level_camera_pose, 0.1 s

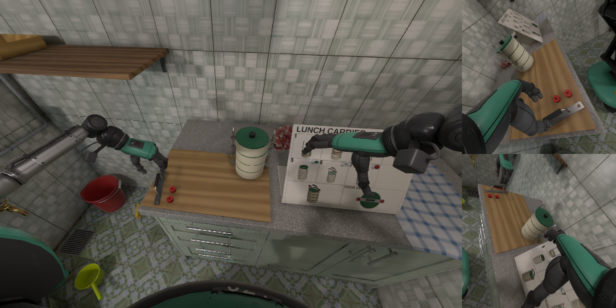R 249 325 262, 0 100 0, -57 0 82, 96, tips 15 -33 109, 21 126 110, 3 127 111, -13 127 108, -30 122 87. L -287 479 395, 1 100 0, -99 1 -13, 48, tips 15 -15 125, 24 -78 126, 6 -79 125, -10 -41 66, -22 -39 59. Base. Head 8 45. Camera 1507, 0 71 71, 100 0 0
R562581316500600500443500582096t500500500i500500500m500500500r500500500l500500500 L428620349501600500401501487048t500500500i500500500m500500500r500500500l500500500 B500500500 E500500

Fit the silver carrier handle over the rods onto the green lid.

Rt500501501i500501499 L428625349501600500401501487044t501495499i500503499m500503499r500500499
